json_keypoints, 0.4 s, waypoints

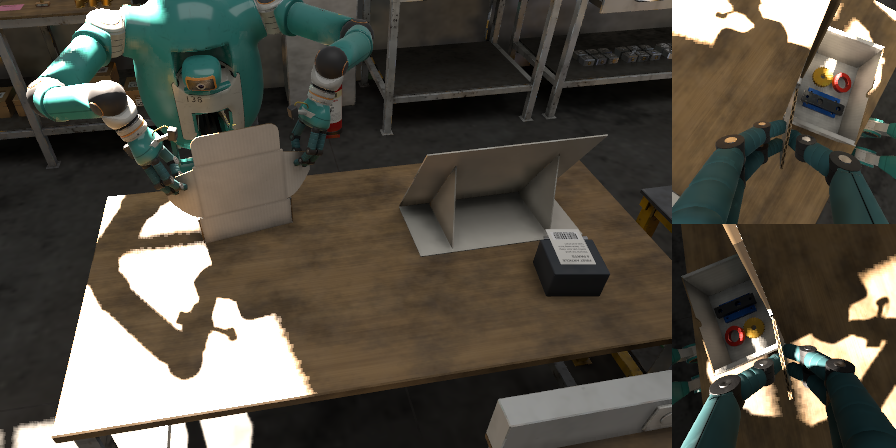R 605 -142 181, 14 40 -91, 94 -35 0, 0, tips 0 -7 145, 12 6 146, -12 9 146. L 603 144 181, 14 -40 -91, -94 -34 0, 0, tips 0 9 145, 12 -4 146, -12 -7 147. Base. Camera 1629 -130 902, -71 25 -66, 34 94 0
{"right": {"points": [588.1, -189.1, 289.8, 596.1, -138.0, 181.0, 614.8, -145.0, 180.9], "thumb": [0.0, -7.3, 145.0], "index": [11.5, 6.2, 146.1], "middle": [-11.5, 9.3, 146.4]}, "left": {"points": [586.0, 191.8, 290.0, 593.4, 140.6, 181.2, 612.2, 147.4, 181.2], "thumb": [0.0, 9.3, 145.1], "index": [11.5, -4.4, 146.2], "middle": [-11.5, -6.8, 147.0]}, "base": [0.0, 0.0, 0.000]}

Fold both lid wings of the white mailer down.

{"right": {"points": [569.4, -179.6, 289.8, 584.5, -128.7, 181.8, 600.4, -140.7, 180.1], "thumb": [0.0, 6.5, 138.0], "index": [11.5, -3.9, 140.9], "middle": [-11.5, -3.1, 140.8]}, "left": {"points": [566.4, 182.2, 290.1, 581.0, 131.2, 182.0, 597.0, 143.2, 180.4], "thumb": [0.0, -4.3, 138.4], "index": [11.5, 4.9, 141.6], "middle": [-11.5, 6.3, 141.1]}, "base": [0.8, 0.2, 0.000]}
